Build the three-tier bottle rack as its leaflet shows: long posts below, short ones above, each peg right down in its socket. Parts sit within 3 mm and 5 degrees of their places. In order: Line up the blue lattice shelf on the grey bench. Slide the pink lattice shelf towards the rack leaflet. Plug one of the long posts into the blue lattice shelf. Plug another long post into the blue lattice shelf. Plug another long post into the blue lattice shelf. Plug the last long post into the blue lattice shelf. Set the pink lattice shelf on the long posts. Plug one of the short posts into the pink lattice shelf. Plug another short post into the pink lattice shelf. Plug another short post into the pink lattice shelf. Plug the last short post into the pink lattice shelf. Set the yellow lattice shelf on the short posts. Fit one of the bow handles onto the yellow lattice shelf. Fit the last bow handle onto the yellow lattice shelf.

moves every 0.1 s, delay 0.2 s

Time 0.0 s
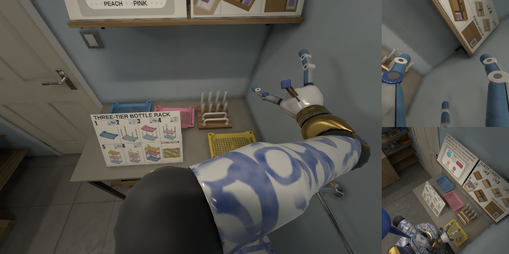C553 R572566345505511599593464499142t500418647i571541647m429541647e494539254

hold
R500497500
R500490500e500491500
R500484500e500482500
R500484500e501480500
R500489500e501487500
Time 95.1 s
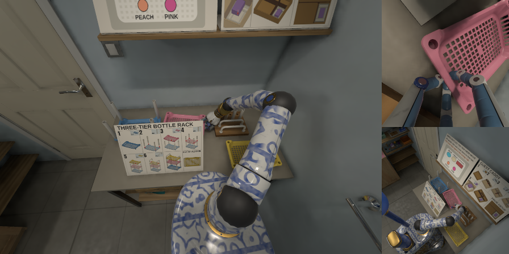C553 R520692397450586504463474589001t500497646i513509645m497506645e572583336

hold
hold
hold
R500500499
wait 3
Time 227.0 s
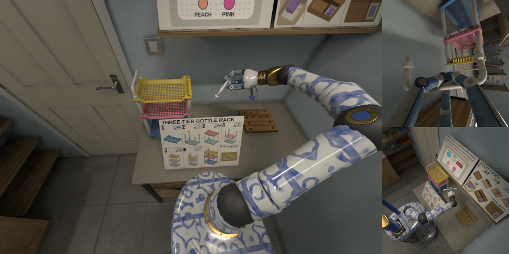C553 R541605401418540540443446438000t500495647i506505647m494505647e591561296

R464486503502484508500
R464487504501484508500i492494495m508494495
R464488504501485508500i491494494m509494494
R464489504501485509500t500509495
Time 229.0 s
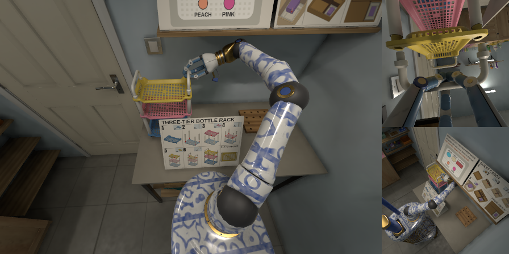C553 R494596403409539490484444419000t500494647i507505647m493505647e570570329

R499502504502498500500
R499504503
R501504501
R501503499
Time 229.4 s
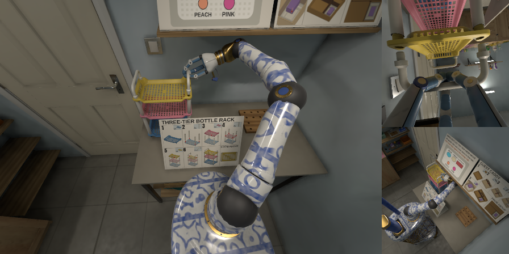C553 R493596404409540490485445418000t500494647i507505647m493505647e569571330

R500504499
R500504500
R500505500
R500506500
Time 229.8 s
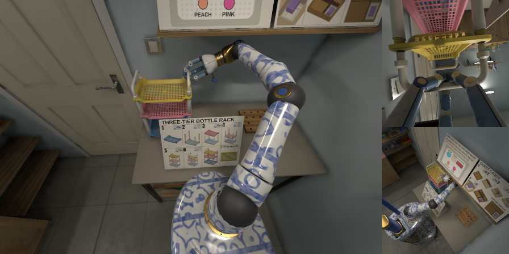C553 R493598404409540489486445418000t500494647i507505647m493505647e569572331

R500506500
R500507500
R500507500
R500504500
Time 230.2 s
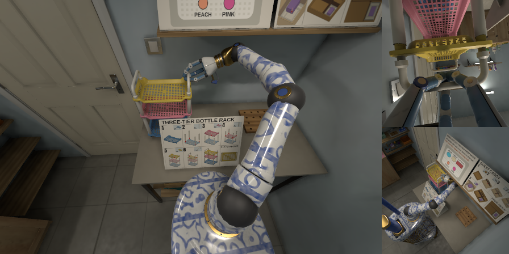C553 R493601404409540489486445418000t500494647i507505647m493505647e570572331

hold
Rt500507497i493495496m507495496
Rt500508496i492495495m508494495
hold
Rt500501498i498498497m503498497
R500500500t500488499i509504499m492504499
Rt500483500i516508500m484508500
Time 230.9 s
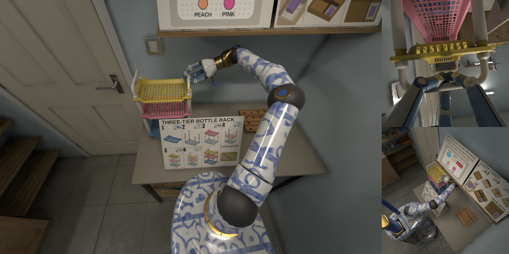C553 R493603404409540490486445418000t500495647i506505647m493505647e570573331

Rt500481501i515509501m484509501
Ri510506501
Rt500495500
hold
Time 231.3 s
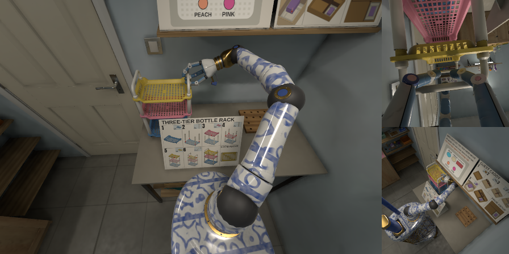C553 R493603404409540490486445418027t500478647i519511646m481511647e570573331

hold
hold
hold
R500501500
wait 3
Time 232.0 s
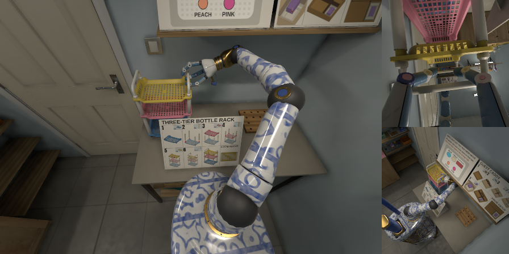C553 R493603404409540490486445418038t500473647i523514647m476514647e570573331

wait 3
R501500500
R508496500
R516492501
R521490502
R523490502t500498500i502501500m499501500
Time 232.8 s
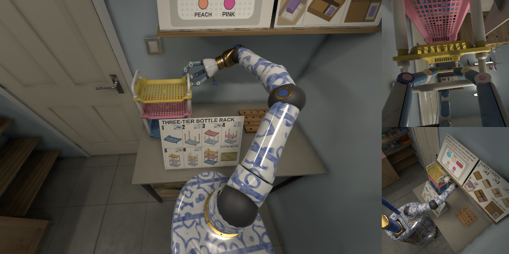C553 R496602404409540490486445418038t500473647i523514647m476514647e571573331

R526490497t500492500i507504500m494504500
R529489491t500487500i511506500m489506500
R531488486t500484500i514508500m486508500
R531488485t500483500i515509500m484509500
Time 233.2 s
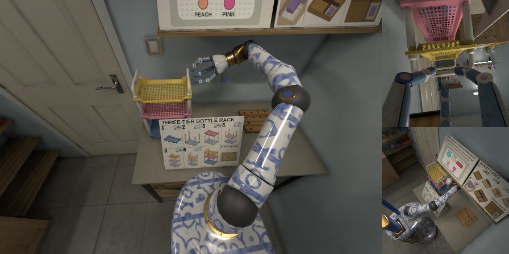C553 R507598404409540490485445418047t500468647i527516647m473516647e573573329

R526490486t500487500i512507500
R518493490
R508497496
R502499499
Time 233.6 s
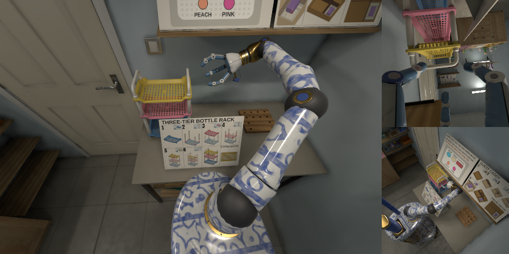C553 R519593398409540490485446417084t500449647i543525647m457525647e579570323

hold
hold
hold
hold
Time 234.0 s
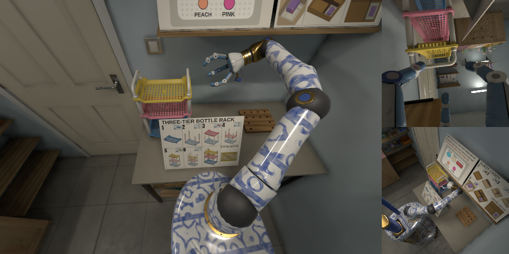C553 R520592397409540490486445417088t500448647i545526647m455526647e580570322

hold
hold
hold
hold
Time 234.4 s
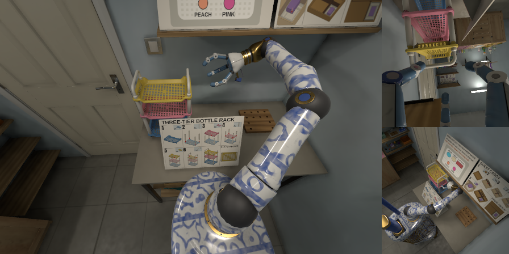C553 R520592397409540490486445417088t500448647i545526647m455526647e580570322

hold
hold
hold
hold
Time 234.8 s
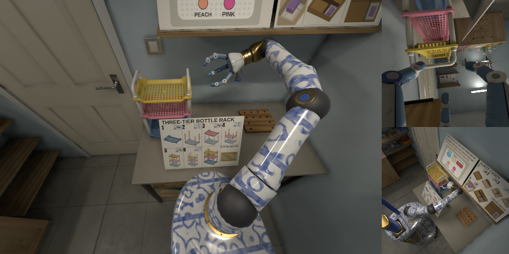C553 R520592397409540490486445417088t500448647i545526647m455526647e580570322

done
